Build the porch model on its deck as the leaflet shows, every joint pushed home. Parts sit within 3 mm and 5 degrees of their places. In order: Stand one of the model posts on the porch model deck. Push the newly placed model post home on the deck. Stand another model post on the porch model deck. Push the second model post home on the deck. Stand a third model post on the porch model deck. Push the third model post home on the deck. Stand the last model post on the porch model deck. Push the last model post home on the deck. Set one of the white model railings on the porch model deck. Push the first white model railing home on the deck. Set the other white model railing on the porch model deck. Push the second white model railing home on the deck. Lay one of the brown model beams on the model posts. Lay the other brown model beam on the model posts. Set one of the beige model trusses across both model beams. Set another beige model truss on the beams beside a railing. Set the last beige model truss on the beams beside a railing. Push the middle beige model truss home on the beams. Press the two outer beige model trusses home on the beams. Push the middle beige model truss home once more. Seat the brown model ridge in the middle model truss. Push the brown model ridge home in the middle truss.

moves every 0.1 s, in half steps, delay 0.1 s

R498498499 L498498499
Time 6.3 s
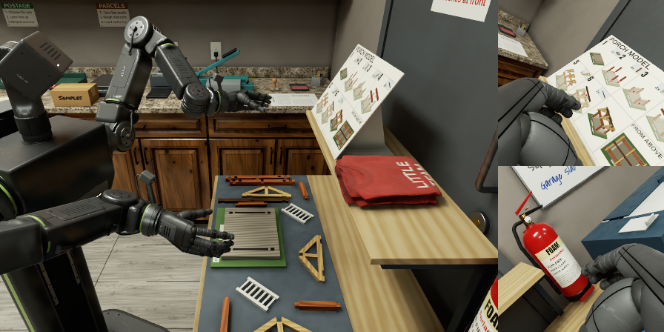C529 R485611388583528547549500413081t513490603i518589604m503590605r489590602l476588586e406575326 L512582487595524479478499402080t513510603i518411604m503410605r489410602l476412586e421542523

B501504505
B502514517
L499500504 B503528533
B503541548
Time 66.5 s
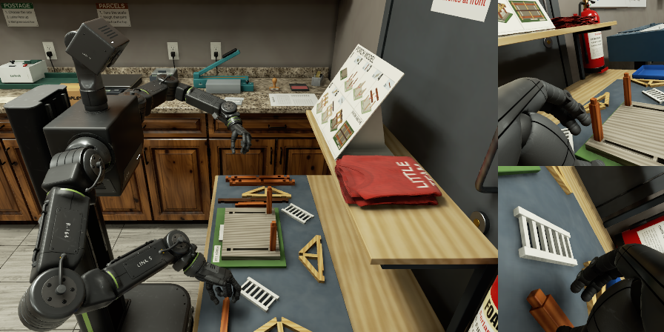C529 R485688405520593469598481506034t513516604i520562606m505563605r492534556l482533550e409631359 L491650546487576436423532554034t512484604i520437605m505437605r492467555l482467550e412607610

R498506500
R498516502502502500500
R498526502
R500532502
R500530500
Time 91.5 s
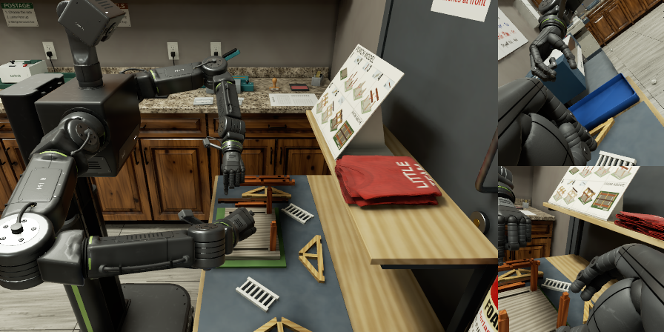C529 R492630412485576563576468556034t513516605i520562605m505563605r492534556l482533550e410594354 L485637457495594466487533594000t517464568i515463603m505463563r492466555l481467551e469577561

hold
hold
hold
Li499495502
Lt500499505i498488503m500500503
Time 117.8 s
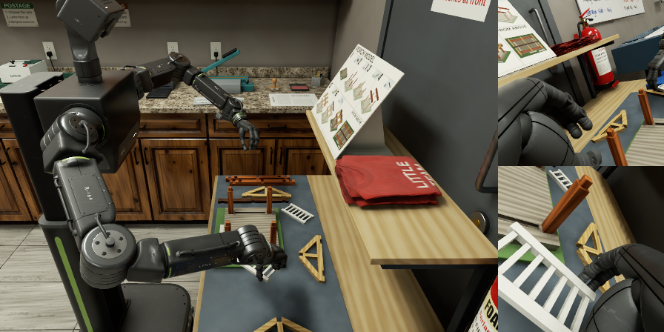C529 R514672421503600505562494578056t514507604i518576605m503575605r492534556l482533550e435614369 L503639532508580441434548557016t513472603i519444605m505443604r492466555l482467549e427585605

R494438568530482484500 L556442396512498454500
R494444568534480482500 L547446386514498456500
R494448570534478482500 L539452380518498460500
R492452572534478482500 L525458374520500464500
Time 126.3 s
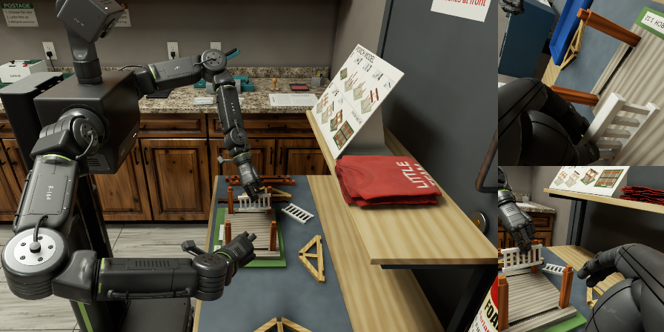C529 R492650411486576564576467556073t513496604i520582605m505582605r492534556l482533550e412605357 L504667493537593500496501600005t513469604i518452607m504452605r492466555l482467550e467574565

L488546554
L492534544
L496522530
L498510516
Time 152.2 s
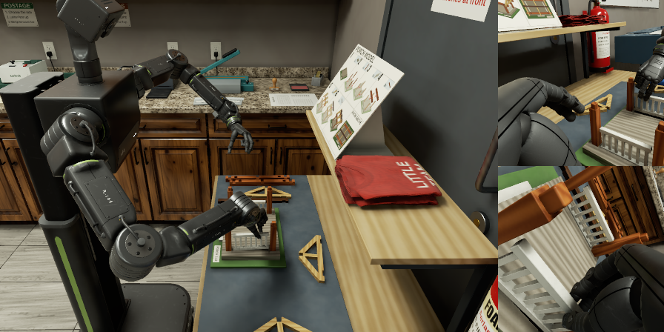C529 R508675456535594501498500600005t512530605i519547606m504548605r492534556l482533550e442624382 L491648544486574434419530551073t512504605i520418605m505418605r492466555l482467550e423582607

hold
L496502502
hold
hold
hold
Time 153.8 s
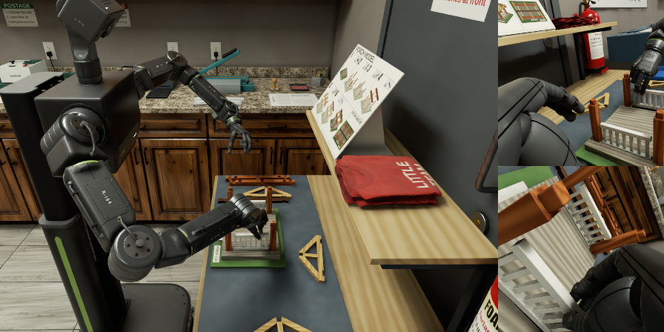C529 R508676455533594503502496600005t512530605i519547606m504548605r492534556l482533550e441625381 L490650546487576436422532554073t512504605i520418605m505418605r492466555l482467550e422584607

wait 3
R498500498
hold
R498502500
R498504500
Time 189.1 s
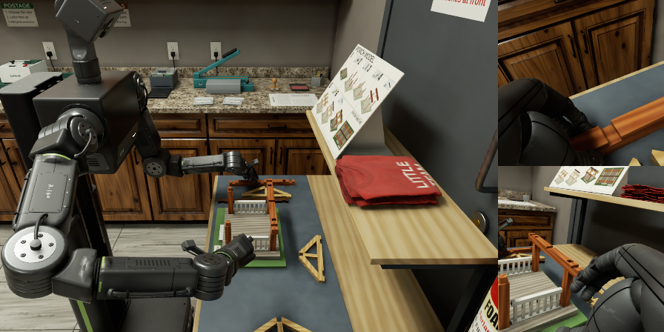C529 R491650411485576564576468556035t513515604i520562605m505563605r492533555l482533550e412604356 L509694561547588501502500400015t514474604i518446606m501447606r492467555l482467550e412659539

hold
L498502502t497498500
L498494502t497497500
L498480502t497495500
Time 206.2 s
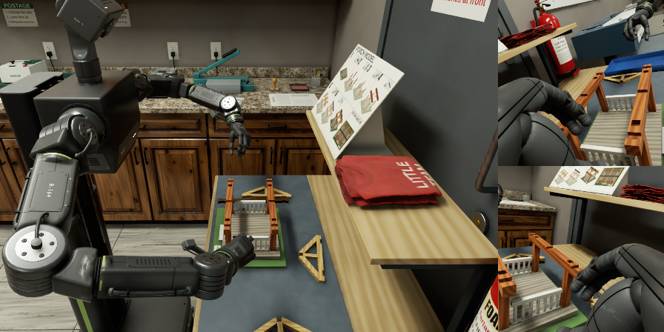C529 R492650411485576563576468556035t513515604i520562605m505563605r492533555l482533550e412604356 L489643532484585449436530571034t513484604i520437605m505437606r492467555l482467550e418603606

L504500570480476514500
L502504548486482508500
L500506526
L500504512498494502500
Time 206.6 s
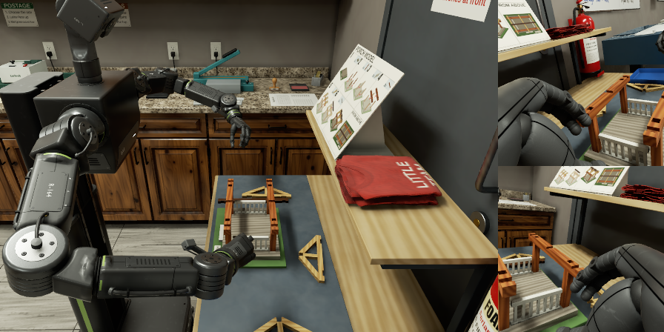C529 R492650411485576563576468556035t513515604i520562605m505563605r492533555l482533550e412604356 L490643546487576437423533555034t513484604i520437605m505437606r492467555l482467550e411599608

L498502502
hold
hold
hold
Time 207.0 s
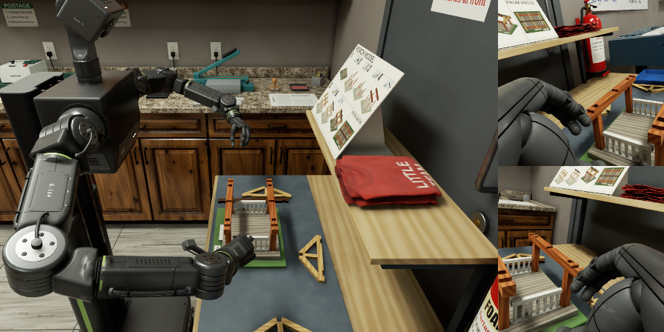C529 R492650411485576563576468556035t513515604i520562605m505563605r492533555l482533550e412604356 L490643546487576436422532554034t513484604i520437605m505437606r492467555l482467550e411599609

hold
hold
L496498496
R498500498
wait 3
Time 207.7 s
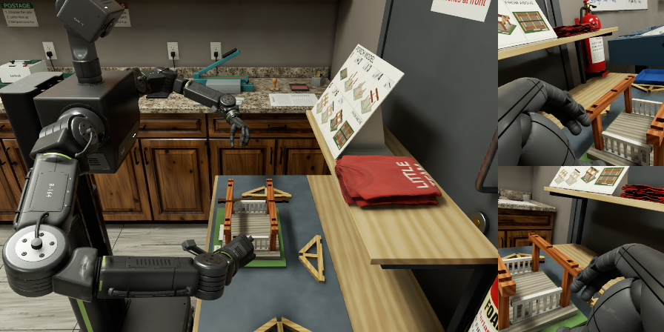C529 R492650411485576563576468556035t513515604i520562605m505563605r492533555l482533550e412604356 L490643546487576436422532554034t513484604i520437605m505437606r492467555l482467550e411598609

L498500500
R498508500e502506500 L498508500e504510500
R498524500e502520500 L498524500e504526500
R498542500e502540500 L498542500e504542500
R498556500e502554500 L498556500e504554498
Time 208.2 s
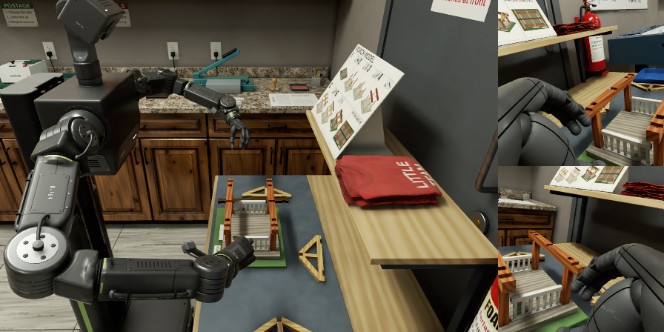C529 R492653411485576563576468556035t513515604i520562605m505563605r492533555l482533550e413605356 L490646546487576436422532554034t513484604i520437605m505437606r492467555l482467550e411600609

R498560500e500560502 L498560500e502560498
R498554500e500556502 L498554500e502556498
R498540500e500546500 L498540500e502548500
R498522500e500528498 L498522500
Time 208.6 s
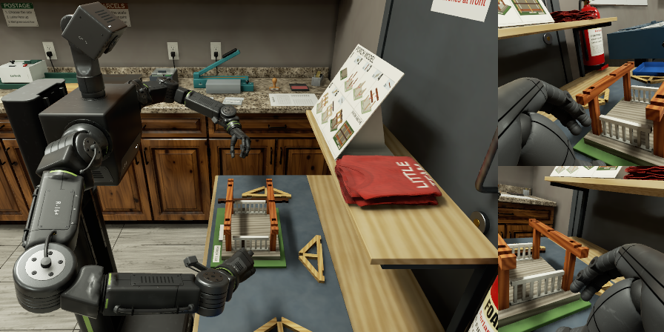C529 R492663411485576563576468556035t513515604i520562605m505563605r492533555l482533550e413617356 L490656546487576436422532554034t513484604i520437605m505437606r492467555l482467550e411611608

hold
hold
hold
R498500502500502500500i500499500
R500500504496506502500
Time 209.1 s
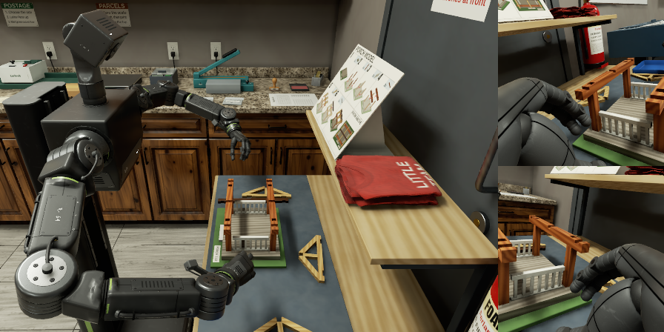C529 R492664411485576563576468556035t513515604i520562605m505563605r492533555l482533550e413618356 L490657546487576436422532554034t513484604i520437605m505437606r492467555l482467550e411613609

R506502506490512502500t500510498i499495499m500496499r500501499l500500499
R522506514482520504500t500502500i500498500m500499500r499500500l500500501
R538512524476528504500t500506500i499496500m500498500l500500501
R556516536472532506500t501517496i499490498m500492498r500500499l500500499
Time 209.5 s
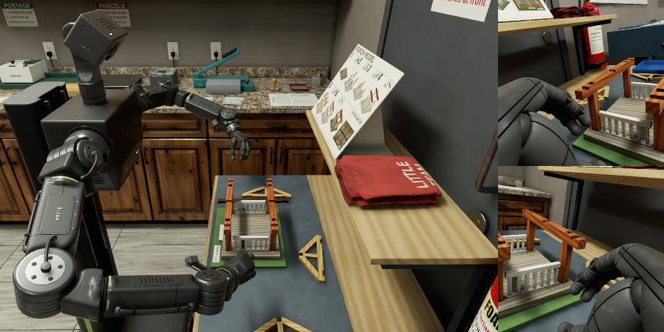C529 R494665412488580559581473552027t513520604i520559605m505561604r492534555l482533550e413617356 L490657546487576436422532554034t513484604i520437605m505437606r492467555l482467550e411613609

R570520544472534504500t500501500i500499500m500499500r500500501l501500500
R586522550472534504500t500495501i500503500m500500501l501500500
R594526556472532504500r500500501l500500501
R602528558472532504500
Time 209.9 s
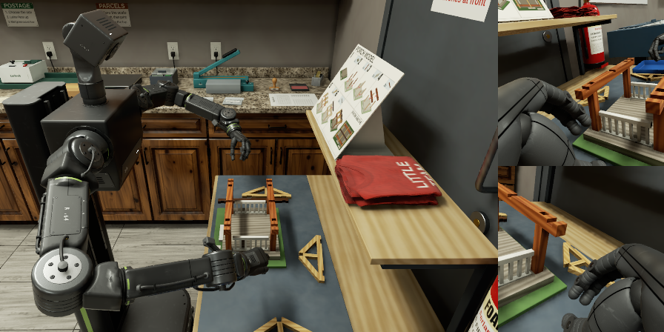C529 R507670419495588547591484539023t513523604i520557605m505559605r492533556l483533550e424621360 L490657546487576436422532554034t513484604i520437605m505437606r492467555l482467550e411613609

R606532560472532502500
R608534562472532502500
R610536563472532502500
R608538562472532504500
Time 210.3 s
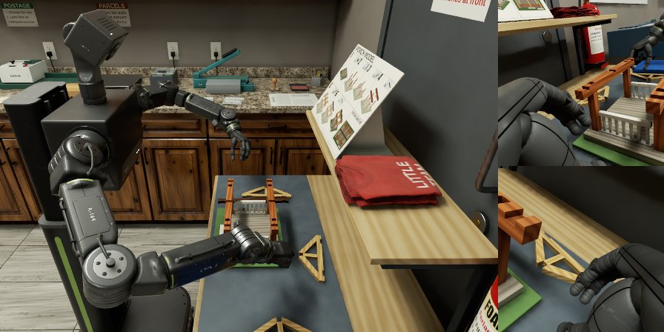C529 R525676429500594533597492524027t513519605i519559605m505559605r492534556l482533550e441628373 L490657546487576436422532554034t513484604i520437605m505437606r492467555l482467550e411613609

R606538560470534504500
R600540558470534504500
R594540556470534504500
R584542550470534506500
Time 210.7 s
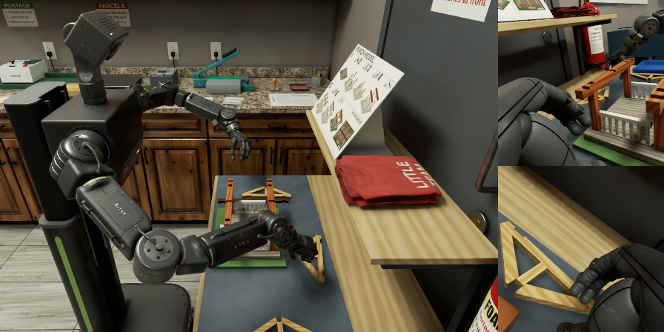C529 R543683439502599517600497506027t513519605i519559605m505559605r492534556l482533550e457632393 L490658546487576436422532554034t513484604i520437605m505437606r492467555l482467550e411613609

R572540544472532506500
R552534532478524504500
R532526520484516502500
R514518508
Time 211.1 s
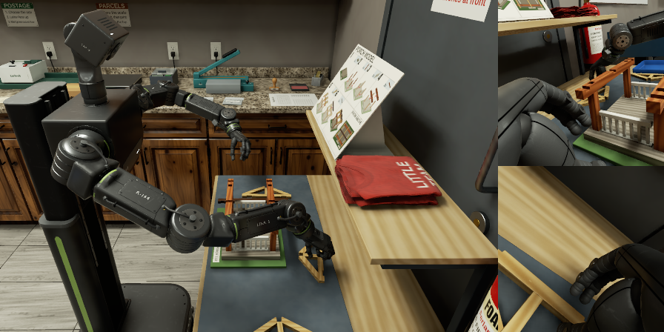C529 R556689446500600503599500490027t513519605i519559605m505559605r492534556l482533550e466631415 L490658546487576436422532554034t513484604i520437605m505437606r492467555l482467550e411613609

R504508502 L496498498
hold
hold
hold
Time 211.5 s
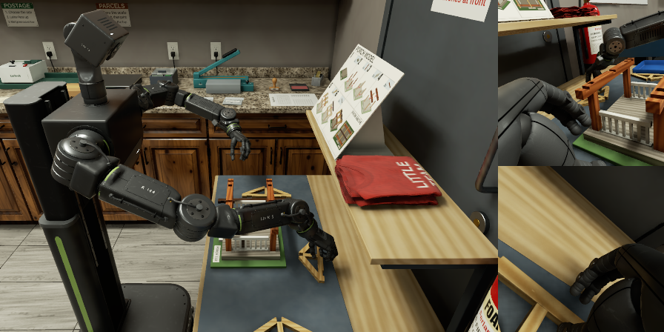C529 R557691447500600500599500487027t513519605i519559605m505559605r492534556l482533550e466631418 L490658546487576436422532554034t513484604i520437605m505437606r492467555l482467550e411612609

hold
hold
R496498496
hold
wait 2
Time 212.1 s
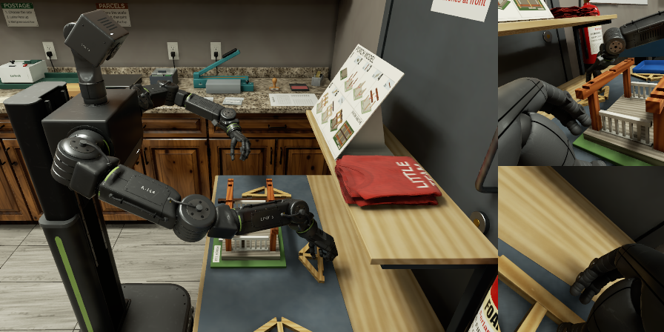C529 R557691447500600500599500487027t513519605i519559605m505559605r492534556l482533550e466631418 L490658546487576436422532554034t513484604i520437605m505437606r492467555l482467550e411612609

R496506498
R496512500
R496522500
R498526500
R498524498
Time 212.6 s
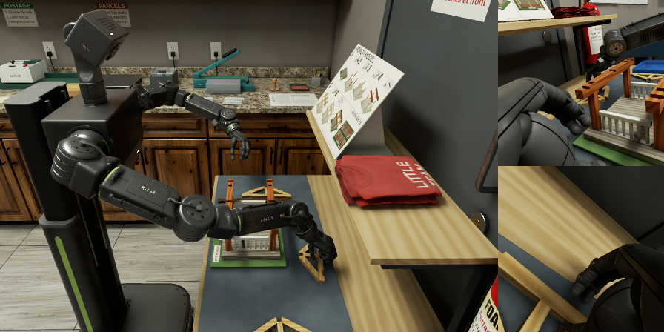C529 R557693447500600500599500487027t513519605i519559605m505559605r492534556l482533550e466631419 L490658546487576436422532554034t513484604i520437605m505437606r492467555l482467550e411612609

R498518498
R496510498 L498498498
hold
hold
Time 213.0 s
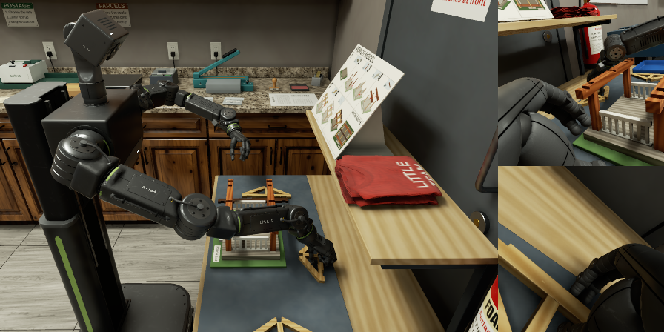C529 R557696447500600500599500488027t513519604i519559605m505559605r492534556l482533550e466632421 L490657546487576436422532554034t513484604i520437605m505437606r492467555l482467550e411613609

R498504498
hold
hold
hold
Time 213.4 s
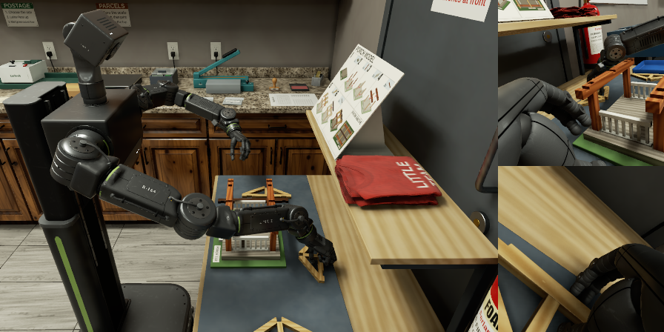C529 R557696447500600500599500488027t513519604i519559605m505559605r492534556l482533550e466632421 L490658546487576436422532554034t513484604i520437605m505437606r492467555l482467550e411613609

Rt501512500i499493500m498491500
hold
Ri499493500m498493500
Ri499493500
Ri499495500m499498500
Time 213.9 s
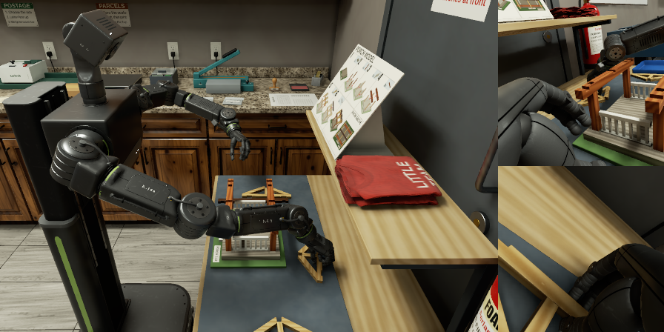C529 R557696447500600500599500488014t513525605i518552605m503552606r492534556l482533550e466632421 L490657546487576436422532554034t513484604i520437605m505437606r492467555l482467550e411613609

Ri499493500m500498500
Ri499493499
Ri499491499
Ri499489497
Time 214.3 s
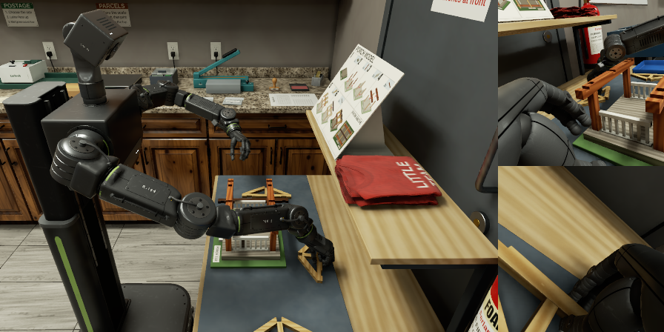C529 R557696447500600500599500488013t513525606i518550607m503551606r492534556l482533550e466632421 L490658546487576436422532554034t513484604i520437605m505437606r492467555l482467550e411613609

hold
R496506498500500500500m500497500
Ri499492497
hold
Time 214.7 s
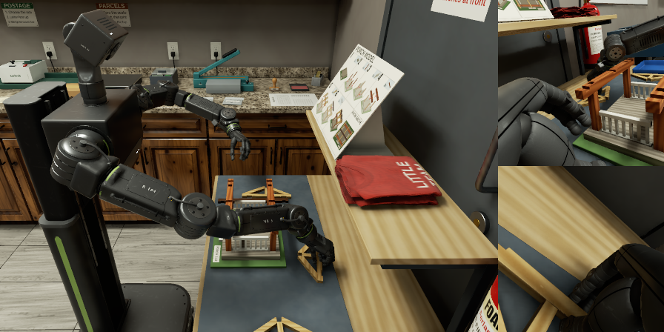C529 R557696447500600500599500488012t512524606i517548607m503549606r492534556l482533550e466632421 L490658546487576436422532554034t513484604i520437605m505437606r492467555l482467550e411613609

hold
R494500496
R494492496
R496480496
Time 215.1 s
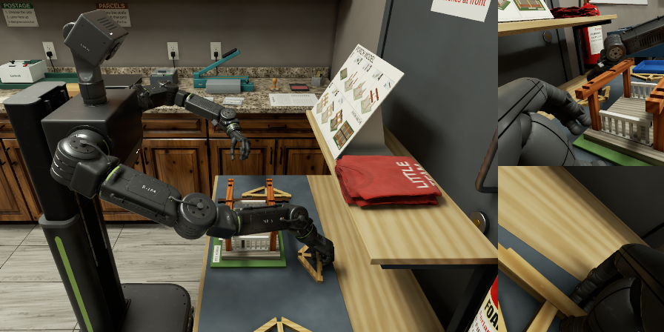C529 R557696447500600500599500488012t512524606i516548606m503549606r492534556l482533550e466632421 L490658546487576436422532554034t513484604i520437605m505437606r492467555l482467550e411613609

R496466498e504484482
R496462500i500492497
R496466500i500491497
hold
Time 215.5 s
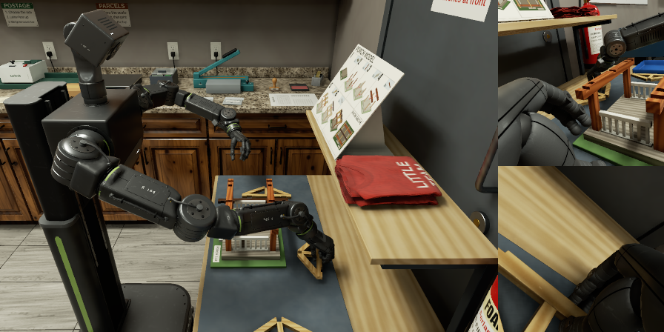C529 R557691447500600500599500488012t512523606i516548606m503549606r492534556l482533550e466630417 L490657546487576436422532554034t513484604i520437605m505437606r492467555l482467550e411612609

R498490498
Ri500491497
hold
hold
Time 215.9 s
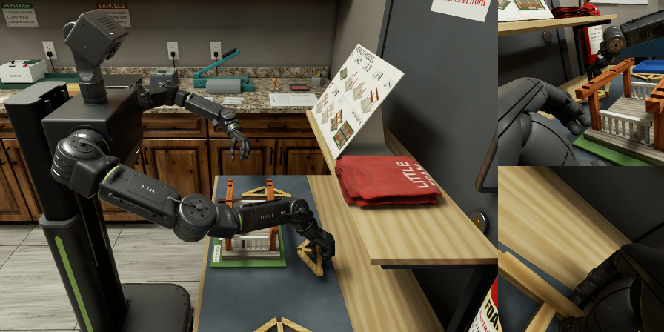C529 R557689447500600500599500488012t512523606i516547606m503548606r492534556l482533550e467630417 L490658546487576436422532554034t513484604i520437605m505437606r492467555l482467550e411612609

R494474500 L496498496504502492500t500497500i500502500m500502500
R490448500 L496496490508504484500t501488498i499507499m500507498r500499499l500500499
R482412502 L494492480512504474500t500497500i500502500m500502500r500499500l500500501
R472390502502500500500 L494488468516506464500t499501500
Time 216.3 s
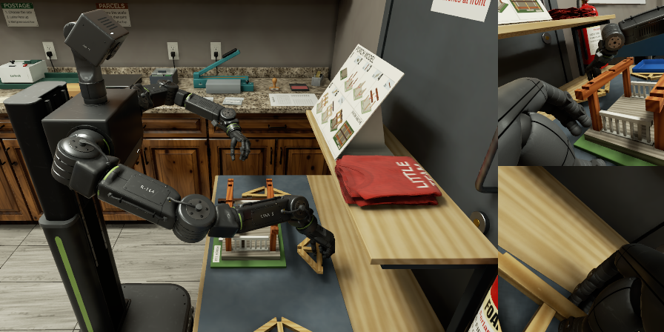C529 R556686447500600500599500488012t512523606i516547606m503548606r492534556l482533550e467629415 L490658546490577438424534555029t513481604i520440605m505439605r492467555l482467550e410612609

R462382502508502502500 L492486456520506458500t499505501r500500501l500500501
R456388504514506504500e496466446 L492484444522506456500m500499500
R454400504522508506500 L492482432522506456500
R454414504530510508500e490468448 L492480424520506456500
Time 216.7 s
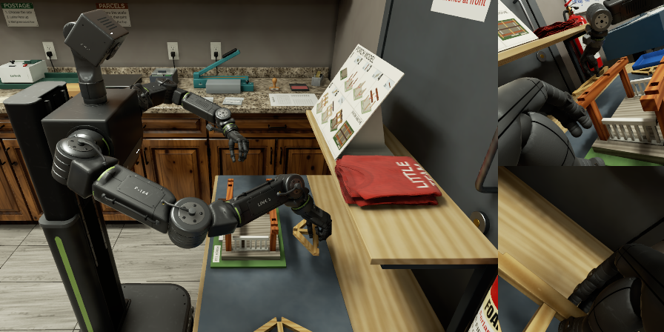C529 R550665448500600505599501486012t512523606i516547606m503548606r492534556l482533550e465623403 L490656538508585448436545563029t513482605i520440605m505439605r492466556l482467550e409610609

R454428502538514510500e484472446 L492478414520506456500
R452440500542516510500e482472444 L492476406520506458500
R452450500542516510500e478478446 L492474402520508458500
R454456502542514510500e476488452 L492472400518508458500e544550478
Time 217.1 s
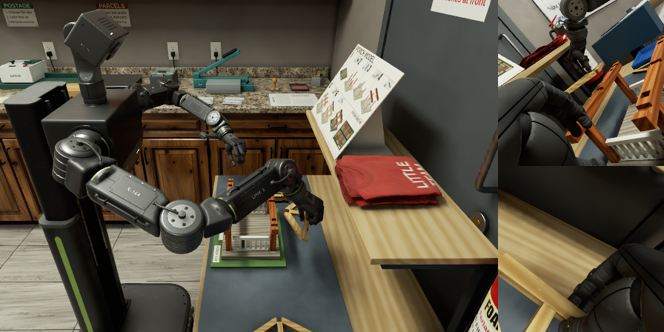C529 R542653449496597526597509479012t512523606i516547606m503548606r492534556l482533550e462618393 L489653524528587458450550571030t512482605i520440605m505439605r492466556l482467550e414613608

R454462502542514510500e472498456 L492472398518508458500e546580464
R452466504544516510500 L494472394518506458500e550604448
R450468504546516510500 L499472392520504456500e556612434
R450472502546516510500 L499472390520504454500e562608420
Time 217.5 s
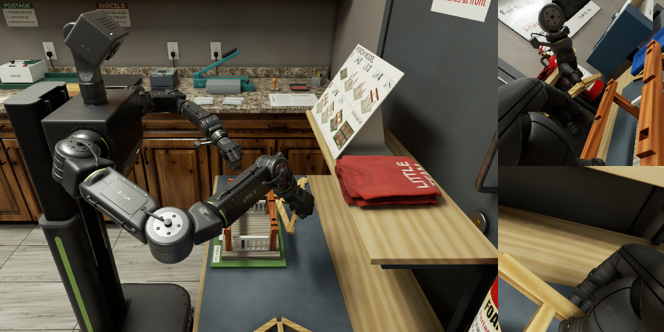C529 R536647451495589546595519474012t512523606i516547606m503548606r492534556l482533550e459618387 L489649509544583465465552578030t512482605i520440605m505439605r492466556l482467550e420623604

R450478502546516512500 L499474390520504454500
R450484504546516512500 L499474392520506454500
R450490504546516512500 L498476396520506454500
R452494504544516510500e452536470 L498478400520506454500
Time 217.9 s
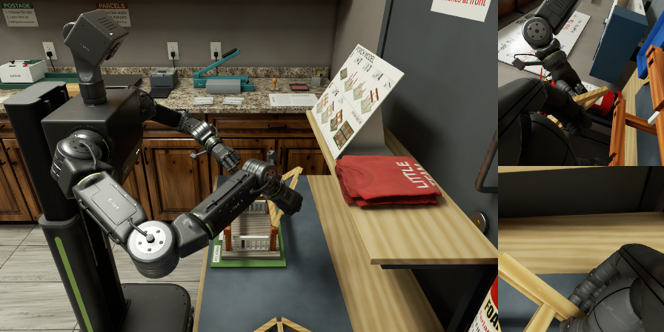C529 R526643452496570571590534472012t512523606i516547606m503548606r492534556l482533550e450622378 L490643488566570473483548586030t512482605i520440605m505439605r492466556l482467550e433644585

R456500504544516510500e450536472 L498482406520506456500
R458506504544516510500 L500484414520506456500
R462514504546516510500 L502486424520506456500
R464520504544516510500 L506490432520506458500
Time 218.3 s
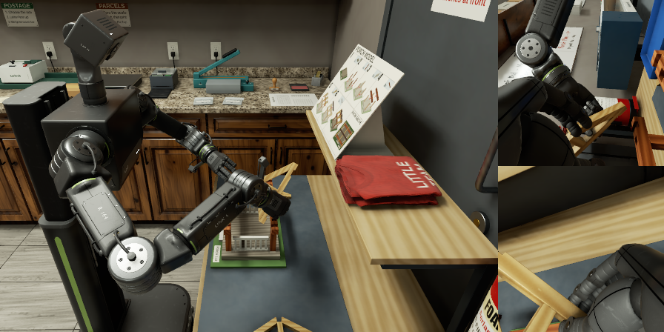C529 R519642453500549587585546474012t512523606i516547606m503548606r492534556l482533550e441628373 L491640472582554479498540592030t512482605i520440605m505439605r492466556l482467550e441651570

R468528504542514508500 L506494444518506466500
R472534504540514508500 L508496456512504474500
R476538504530510506500 L506498474
R482536504520508504500 L504500488502502492500
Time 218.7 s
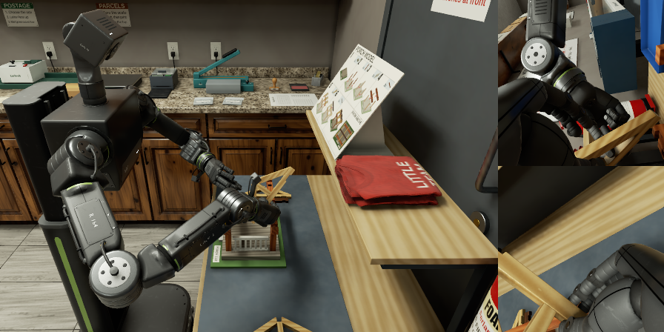C529 R515646454505529596581555479012t512523606i516547606m503548606r492534556l482533550e435632371 L492639463590540481507530595030t512482605i520440605m505439605r492466556l482467550e444652563

R490526504 L500500498
R494514504
hold
hold
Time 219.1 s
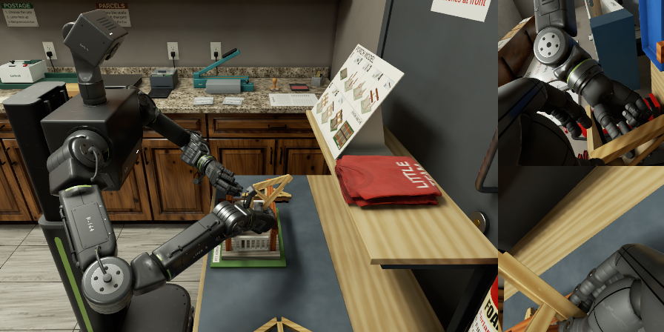C529 R513651454508521598579559481012t512523606i516547606m503548606r492534556l482533550e431635370 L493639461591537480509529595030t512482605i520440605m505439605r492466556l482467550e444652562

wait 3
R500498504 L500498504
R500498506
hold
hold
